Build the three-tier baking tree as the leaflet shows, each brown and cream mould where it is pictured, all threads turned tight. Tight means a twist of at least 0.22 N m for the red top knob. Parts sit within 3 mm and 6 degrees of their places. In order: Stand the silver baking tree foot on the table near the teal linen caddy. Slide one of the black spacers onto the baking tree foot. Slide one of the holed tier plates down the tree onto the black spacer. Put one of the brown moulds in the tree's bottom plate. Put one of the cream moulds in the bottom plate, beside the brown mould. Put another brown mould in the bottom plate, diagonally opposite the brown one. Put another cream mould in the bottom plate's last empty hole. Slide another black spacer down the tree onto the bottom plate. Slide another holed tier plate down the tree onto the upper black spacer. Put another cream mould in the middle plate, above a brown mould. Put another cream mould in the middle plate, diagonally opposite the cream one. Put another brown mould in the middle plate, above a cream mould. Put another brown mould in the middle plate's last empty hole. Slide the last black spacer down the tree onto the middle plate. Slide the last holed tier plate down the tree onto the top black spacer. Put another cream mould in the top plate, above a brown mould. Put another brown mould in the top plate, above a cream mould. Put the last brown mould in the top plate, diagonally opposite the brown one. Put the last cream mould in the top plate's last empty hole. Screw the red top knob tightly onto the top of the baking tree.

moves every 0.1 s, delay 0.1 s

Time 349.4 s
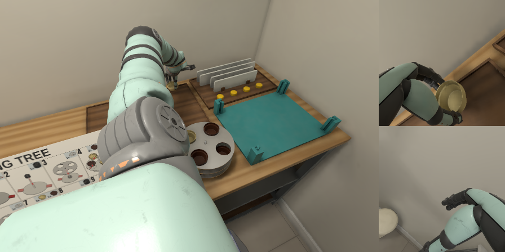C549 R645556145500600500592500539080t513490603i518589604m503590605e565547111 L475634440500600500552500415052t513493605i518428605m503429606e470550362 E567548

L518471459500494500500
L521478453499493500500
L522484451499492500500
L523487451499492499500
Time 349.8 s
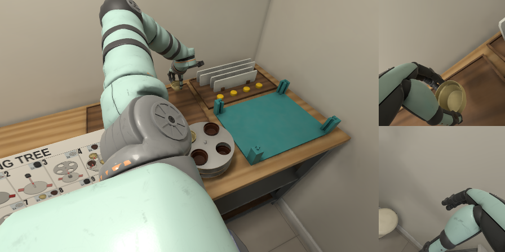C549 R645556145500600500592500539080t513490603i518589604m503590605e565547111 L483623423500600501560501420052t513493605i517428605m503430605e462534359 E567548

L523488451499492499500
L523488451498492500500
L524488451498492500500
L523489451499492500500
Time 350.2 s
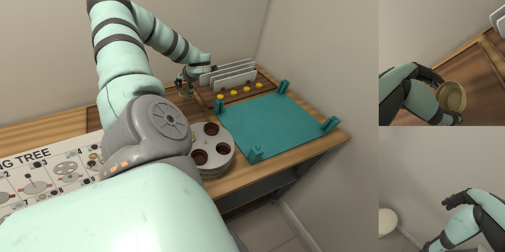C549 R645556145500600500592500539080t513490603i518589604m503590605e565547111 L493618402500600501569500427052t513493605i517428605m503430605e458529356 E567548

L523489450499492500500
L523489450499492500500
L523489450499492501500
L523489451499492501500
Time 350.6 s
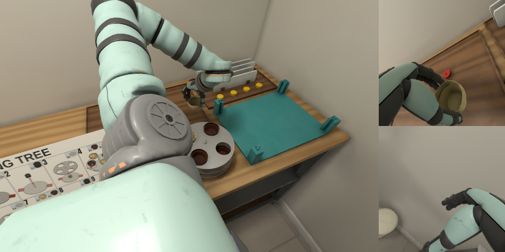C549 R645556145500600500592500539080t513490603i518589604m503590605e565547111 L504614380500600501577501436052t513493605i517428605m503430605e460529357 E567548

L523489451499492500500
L524489450498492500500
L523491450498492500500e532510509
L523494450499492500500
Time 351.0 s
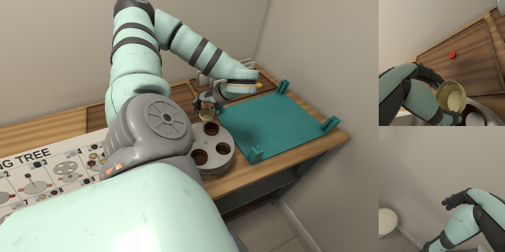C549 R645557145500600500592500539080t513490603i518589604m503590605e565547111 L514609359500600501584500446052t513493605i517428605m503430605e469533361 E567548

L523498451499492500500
L520508456499493500500
L516516464499494500500
L509517478
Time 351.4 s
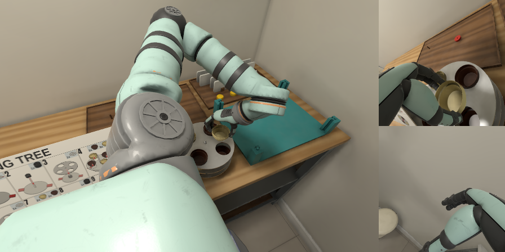C549 R645557145500600500592500539080t513490603i518589604m503590605e565548111 L524611339500600501589500455052t513493605i517428605m503430605e486541364 E567548

L503514491
L499508498499499500500
L498502500
hold
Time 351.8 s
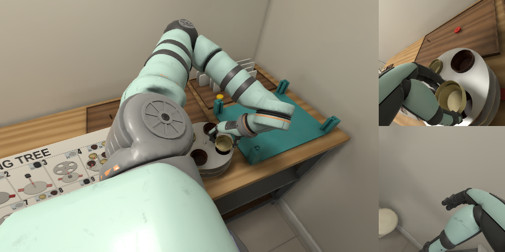C549 R645557145500600500592500539080t513490603i518589604m503590605e565548111 L525617335500600500590500457052t513493605i517428605m503430605e493548364 E567548

hold
Lt499493500i500504500m501503500
hold
hold
L498499501
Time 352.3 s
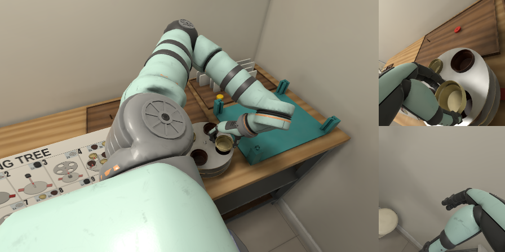C549 R645557145500600500592500539080t513490603i518589604m503590605e565548111 L526617335500600500590500457052t512493605i518428605m504429605e493548364 E567548

hold
hold
hold
L499505499
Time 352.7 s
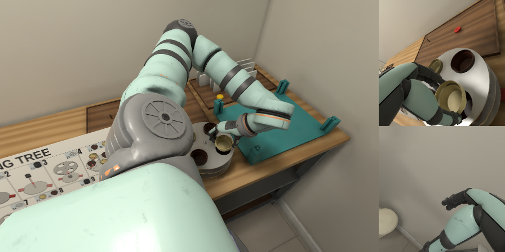C549 R645557145500600500592500539080t513490603i518589604m503590605e565548111 L525617335500600500590500457052t512493605i518428605m504429605e493548364 E567548

L499511498500500499500
L499513499
L499512500t501495500i500503500m500502500
L499506500t500498500i500501500m500501500
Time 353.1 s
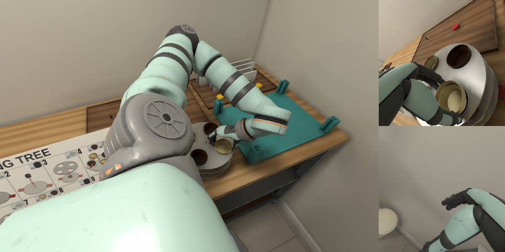C549 R645557145500600500592500539080t513490603i518589604m503590605e565548111 L525622335500600500591500457052t512493605i518428605m504429605e493550364 E567548

L499501500t500501500i500499500m500499500
Lt500501500
Lt500502500i500498500m500498500
Lt500502500i500497500m500497500
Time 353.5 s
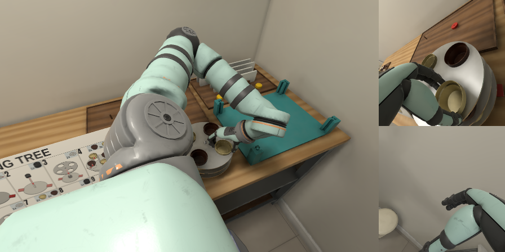C549 R645557145500600500592500539080t513490603i518589604m503590605e565548111 L526623335501600500590500457055t512495605i518427605m504428605e494552363 E567548

Lt500503500i500496500m500496500
Lm500496500
hold
hold
Lt501501500
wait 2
L499493500
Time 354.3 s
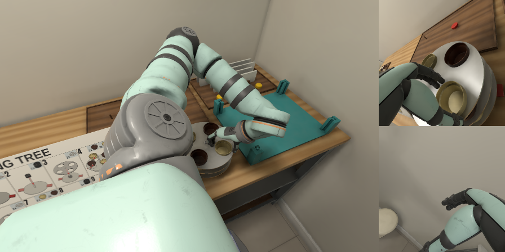C549 R645557145500600500592500539080t513490603i518589604m503590605e565548111 L526623335501600500590500457062t513498605i518423606m504423606e494552364 E567548

L498486502
L495478510
L491474520500499500500t500498500i500502500m500503500
L486481532500498500500t500496500i500504500m500505500
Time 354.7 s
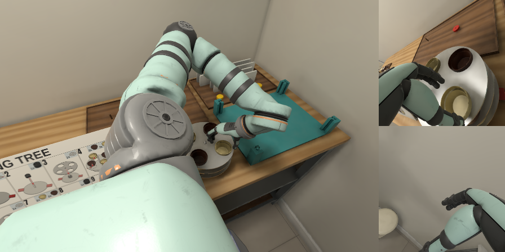C549 R645557145500600500592500539080t513490603i518589604m503590605e565548111 L525617337501600500590499457063t513498605i518423606m504423606e491547364 E567548

L482493543500498500500i500504500
L480503547500497500500t500496500i500504500m500505500
L480509547500497500500t500496500i500504500
L480511547501497500500t500501500i499500500m500501500
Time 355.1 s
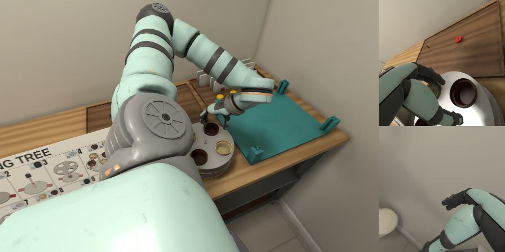C549 R645557145500600500592500539080t513490603i518589604m503590605e565548111 L518614354501600499592499461054t513494605i518427605m504428606e477538363 E567548

L480511547501498500500t500496500i500503500m500502500
L481511547501498500500t500499500i500501500m500501500
L481511546501497500500t500498500
L480512546501497500500t500494499i500504499m500502499
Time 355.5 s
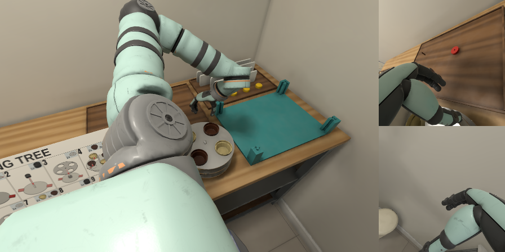C549 R645557145500600500592500539080t513490603i518589604m503590605e565548111 L510619374501600499594499465049t513492605i518430606m504431606e470537361 E567548

L480512547501498500500t500499500i500500499m500499500
L481512547501498500500i500499500m500499500
L481512546501498500500
L480513545501497500500
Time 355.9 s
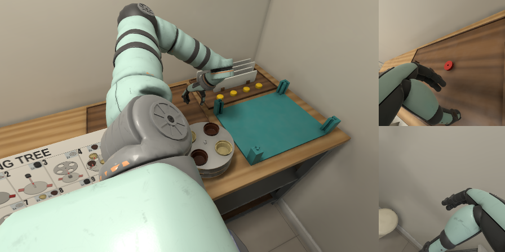C549 R645557145500600500592500539080t513490603i518589604m503590605e565548111 L502625395500600499595499469046t513490605i518431605m504431605e469539362 E567548

L481515544
L484517539502498500500
L486519532502498500500
L491517520
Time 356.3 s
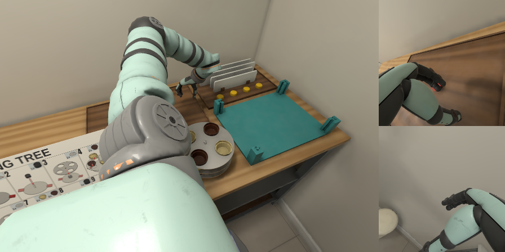C549 R645557145500600500592500539080t513490603i518589604m503590605e565548111 L494631414500600499596500473048t513491605i518430605m504430605e473546363 E567548

L496514508501500500500
L499507502
hold
hold
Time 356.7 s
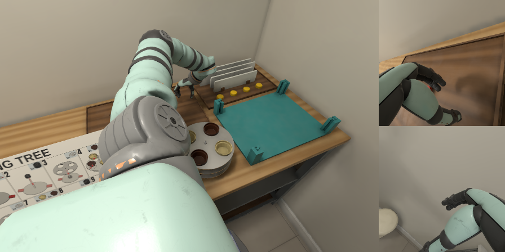C549 R645557145500600500592500539080t513490603i518589604m503590605e565548111 L491638420500600499596500474048t513491605i518430605m504430605e477553363 E567548

hold
hold
hold
B496500500
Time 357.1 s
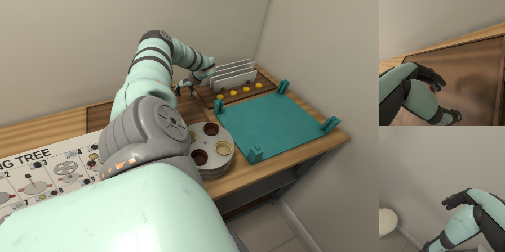C549 R645557145500600500592500539080t513490603i518589604m503590605e565548111 L491638420500600500596500473048t513491605i518430605m504430605e477553363 E567548

B484500500
B468500500
B457500500
B452500500
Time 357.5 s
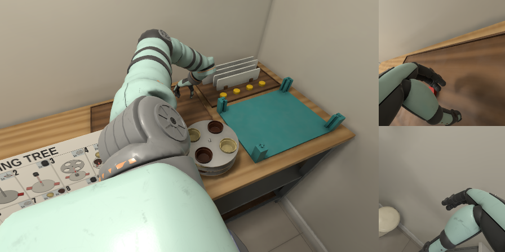C550 R644557145499600500592501539080t513490603i518589604m503590605e563548110 L489638419499600500596501473048t513491605i518430605m504430605e474552363 E567548

B455500500
B465500500
B481500500
hold
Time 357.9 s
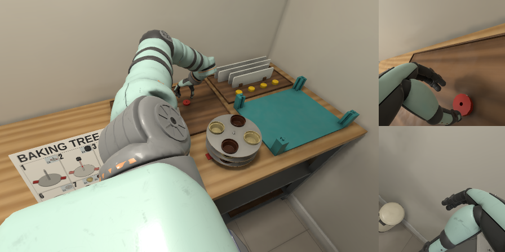C549 R646556146501600501592499539080t513490603i518589604m503590605e570548113 L493637420501600500596499473048t513491605i518430605m504430605e482553366 E567548

hold
hold
hold
hold
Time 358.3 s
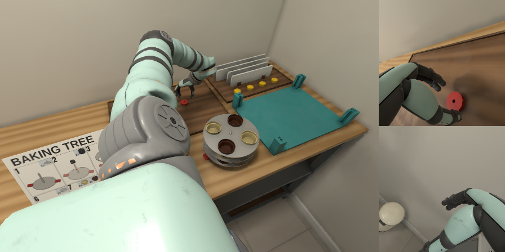C550 R645557145500600500592500539080t513490603i518589604m503590605e563547110 L490638419499600500596501473048t513491605i518430605m504430605e474553362 E567548

hold
hold
hold
hold
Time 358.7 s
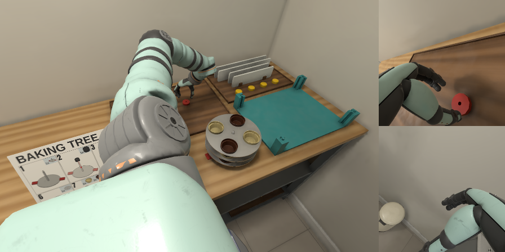C549 R645556145500600500592499539080t513490603i518589604m503590605e566548112 L492637420500600500596500473048t513491605i518430605m504430605e478553364 E567548

hold
L499503500
L498507499
L499513499
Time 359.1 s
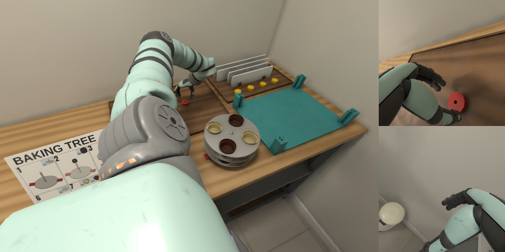C549 R645557145500600500592500539080t513490603i518589604m503590605e565548111 L491639420500600500596500473048t513491605i518430605m504430605e477553363 E567548

L500517500t500497500i500503500m500503500
L500515501t500495500i500505500m500505500
L500510500i500505500m500505500
L500504500t500496500i500505500m500505500
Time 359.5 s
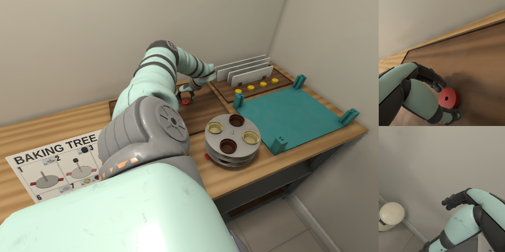C549 R645557145500600500592500539080t513490603i518589604m503590605e565548111 L491646420500600500596500474041t513488605i518434605m504434605e480559363 E567548

Lt500496500i500505500m500505500
Lt500496500i500505500m500505500
Lt500496500i500505500m500505500
Lt499500500i500505500m500501500
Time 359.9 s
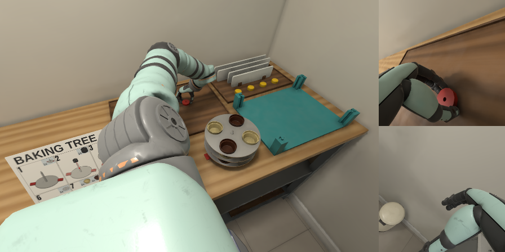C549 R645557145500600500592500539080t513490603i518589604m503590605e565548111 L492647420500600500596500473032t513484605i518439605m504439606e480560363 E567548

Lt500497499i500501499m500501499
Lt500492498i500503499m500502499
Lt501489498i500503499
L498498499t501491498i500504499m500503499
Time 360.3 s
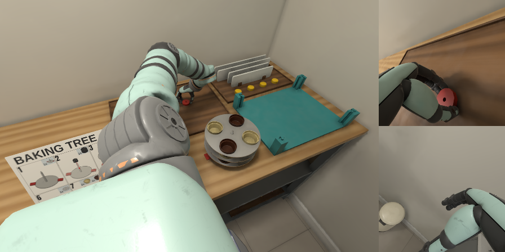C549 R645557145500600500592500539080t513490603i518589604m503590605e565548111 L492647420500600500596500473031t513483604i518440605m504439605e480560363 E567548

L498498498t500492499i500505499m500504499
hold
hold
hold
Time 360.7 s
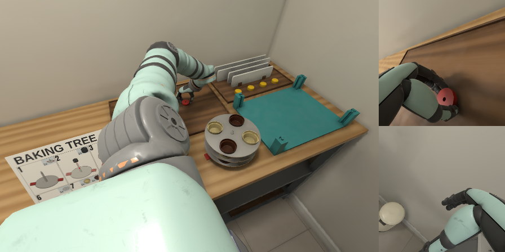C549 R645557145500600500592500539080t513490603i518589604m503590605e565548111 L491647420500600500596500473030t513483604i518441605m504439605e480560363 E567548

L499492500
L500484499500499500500
L502472494500496500500
L506465488500492500500
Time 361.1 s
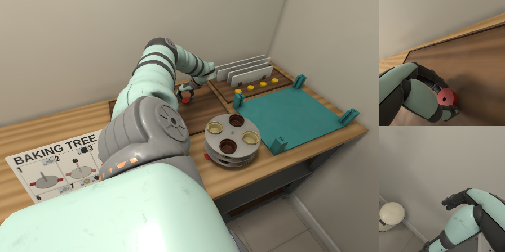C549 R645557145500600500592500539080t513490603i518589604m503590605e565548111 L492642419500600500597500475030t513483604i518441605m504440605e479557363 E567548

L510467482500487500500
L514474477499483500500
L516482475499481500500
L515487475500481500500
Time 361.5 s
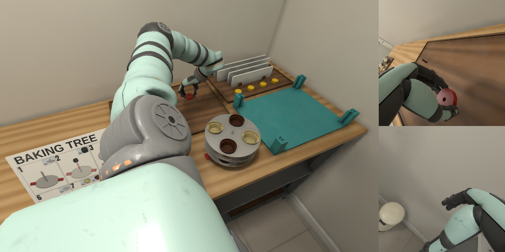C549 R645557145500600500592500539080t513490603i518589604m503590605e565548111 L497630411500600500600500495030t513483604i518441605m504440605e477548364 E567548

L515490475499481500500
L515491475499481500500
L515491474499481500500
L515491474499481500500
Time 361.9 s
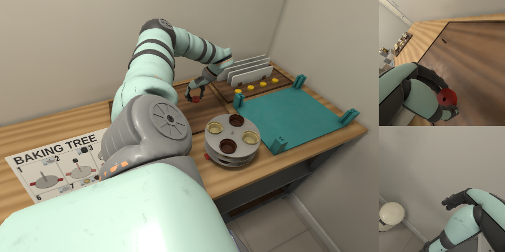C549 R645557145500600500592500539080t513490603i518589604m503590605e565548111 L504626400500600501597500523030t513483604i518441605m504440605e479547364 E567548

L515492474500481500500
L515492475500481500500
L515491475499480500500
L515491474499481499500
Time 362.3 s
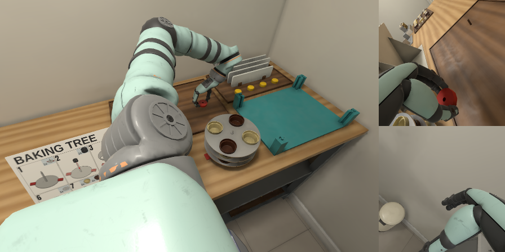C549 R645557145500600500592500539080t513490603i518589604m503590605e565548111 L511622390500600501587500550030t513483604i518441605m504440605e479546364 E567548

L514492475499481499500
L514492475499481500500
L515492475499481500500
L515492475499481500500
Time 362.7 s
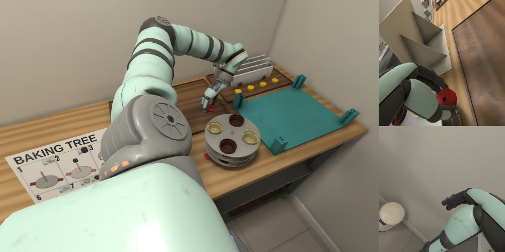C549 R645557145500600500592500539080t513490603i518589604m503590605e565548111 L518619379500600500569500572030t513483604i518441605m504440605e479546364 E567548

L515492475499481500500
L515491475500481499500
L515491474500481499500
L515492474499481499500
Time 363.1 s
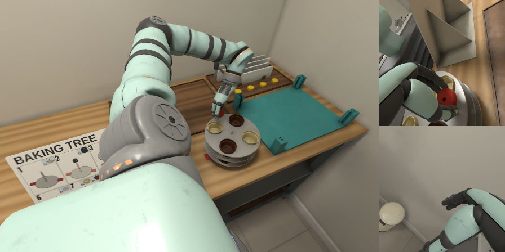C549 R645557145500600500592500539080t513490603i518589604m503590605e565548111 L525616368500600501546499589030t513483604i518441605m504440605e476546363 E567548

L515493475499481500500
L514494475499481500500
L514498476499481499500
L513503478499482499500
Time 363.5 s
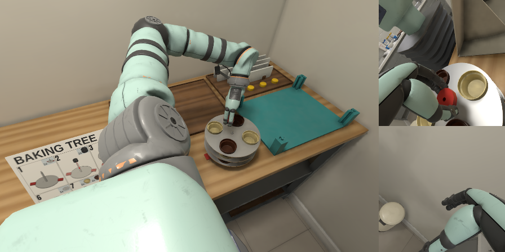C549 R645557145500600500592500539080t513490603i518589604m503590605e565548111 L532614357499600501519500598030t513483604i518441605m504440605e474546363 E567548

L509507484499488499500
L504509492499494499500
L501506497
hold
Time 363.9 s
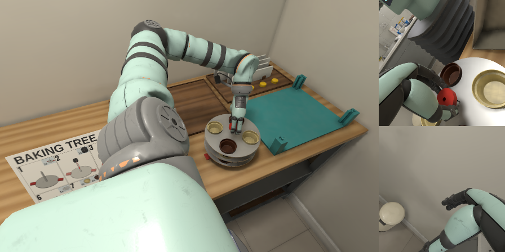C549 R645557145500600500592500539080t513490603i518589604m503590605e565548111 L535617352500600500505500600030t513483604i518441605m504440605e473548363 E567548

hold
hold
L497501500501500499500
L496503500
L497505500
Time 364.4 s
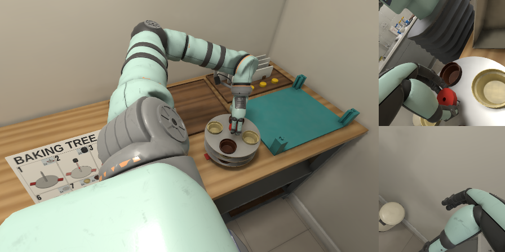C549 R645557145500600500592500539080t513490603i518589604m503590605e565548111 L535618352501600500504500600030t513483604i518441605m504440605e473548363 E567548

L497506500500500499500
L498507500
L499506500
Lt501492499i499504500
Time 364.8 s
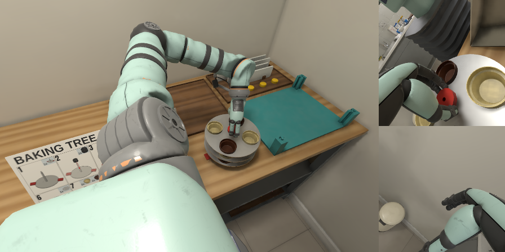C549 R645557145500600500592500539080t513490603i518589604m503590605e565548111 L535621352502600500504499600030t513482604i518441605m504440605e473549363 E567548

hold
L498499500
hold
Lt502490498i499505499m501505499
L499499500500500501500t502487497i499507498m501506498
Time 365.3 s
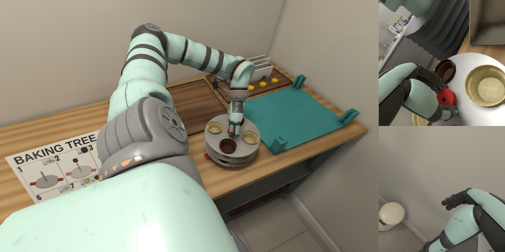C549 R645557145500600500592500539080t513490603i518589604m503590605e565548111 L535622352502600500504499600030t513482605i518441605m503439605e473549363 E567548

L499499500500503502500
L499499501500517501500t502485497i500509498m500508498
L499499501500533500500i500508498m500507498
L500499501500540500500
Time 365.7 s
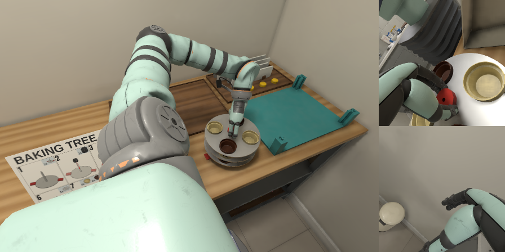C549 R645557145500600500592500539080t513490603i518589604m503590605e565548111 L535622352500600500523500597028t514482605i517442605m504440605e476551364 E567548

L500499502500541501500
L500499501501541500500
L500499501501541500500
L500499501500541500500t499486496
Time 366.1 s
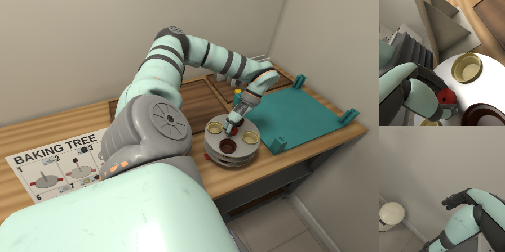C549 R645557145500600500592500539080t513490603i518589604m503590605e565548111 L535622353501600500576500566028t515482605i517442605m503440605e486552364 E567548

L501499501500541501500
L501499501501541500500
L501499500501542500500
L501499500500542500500t498486497
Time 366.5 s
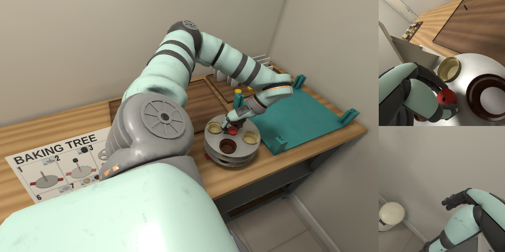C549 R645557145500600500592500539080t513490603i518589604m503590605e565548111 L536622353500600500600500508028t515482604i517442605m503440605e495548363 E567548

L502499499500541500500
L501499499500541500500
L501499499500541500500
L501499498500541500500
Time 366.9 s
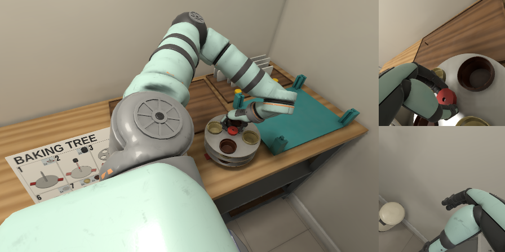C549 R645557145500600500592500539080t513490603i518589604m503590605e565548111 L536622353500600500585500447028t514481604i517442605m503440605e498543363 E567548

L501499498500538500500t499490498i500506499m501506499
L500499498500523500500t500497500i500502500m500502500
Lt500501500i500499500m500500499
L499499499499501499500t500502500m500499500
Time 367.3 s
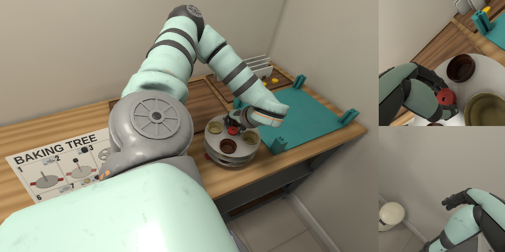C549 R645557145500600500592500539080t513490603i518589604m503590605e565548111 L537622352499600501554501416030t514482605i518441606m503439606e496540363 E567548

Lt500502500i500499500m500499500
L499499500t500503500i500498500m500498500
L499499500t500504500i500495500m500496500
Li500495500m500496500
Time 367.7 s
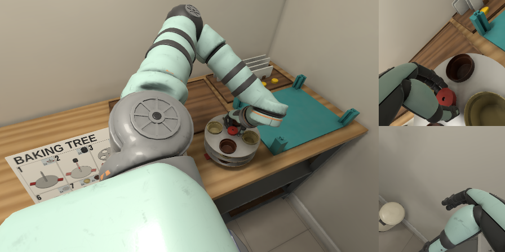C549 R645557145500600500592500539080t513490603i518589604m503590605e565548111 L537622352500600500554500416035t514484605i518438605m503436606e495540363 E567548

Lt499502500m500498500
hold
Lt499501500
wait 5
L498499501
hold
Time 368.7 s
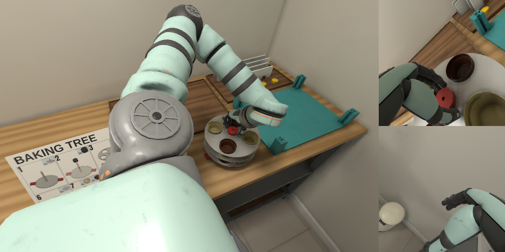C549 R645557145500600500592500539080t513490603i518589604m503590605e565548111 L537622352500600500554500416041t513487605i518434605m503434606e495540363 E567548

hold
L499499500
L499498500
L497494500
L495489499500496500500
L496491500500477500500
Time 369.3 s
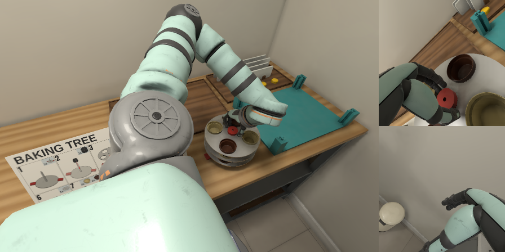C549 R645557145500600500592500539080t513490603i518589604m503590605e565548111 L536621352500600500554500416041t513487605i518434605m503434606e494539363 E567548

L498497501500457500500
L499499500500449500500
L499499500500448500500
L498499500500447500500
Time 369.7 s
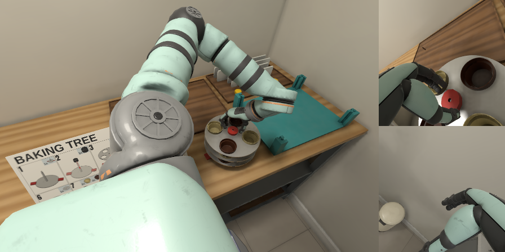C549 R645557145500600500592500539080t513490603i518589604m503590605e565548111 L536619352500600500590500456041t513487605i518434605m503434606e497541363 E567548

L498499500499447500500
L498499500499448500500
L498499500500448500500
L498499500500447500500
